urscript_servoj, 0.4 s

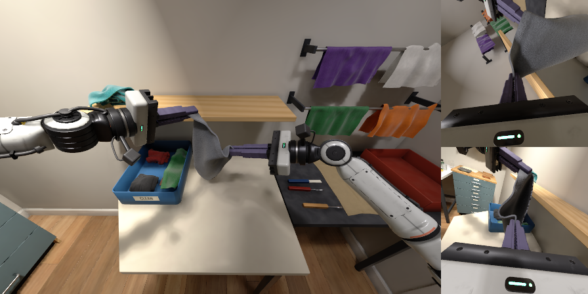R joints 37 42 -32 109 93 -48 134, 526 -44 276, 37 88 -28, 92 -33 20, 3. L joints 120 59 -122 121 -3 -11 174, 563 83 394, 69 -70 -17, 16 37 -91, 3. Torso joints 395. Base. Head 0 38. Camera 157 0 577, 79 0 -61, 0 -100 0
servoj([0.6405, 0.7284, -0.5627, 1.9022, 1.6200, -0.8372, 2.3465]) # right
rq_move(249) # right
servoj([2.1009, 1.0291, -2.1347, 2.1101, -0.0559, -0.1947, 3.0297]) # left
rq_move(249) # left
set_torso([0.395])
set_base([0.000, 0.000, 0.0000])
set_head([-0.0020, 0.6591])

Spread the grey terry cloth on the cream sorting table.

servoj([0.7397, 0.7521, -0.5874, 1.8729, 1.6061, -0.9443, 2.3714]) # right
rq_move(255) # right
servoj([2.2280, 0.9683, -2.2316, 2.1190, 0.3205, -0.2359, 2.9932]) # left
rq_move(254) # left
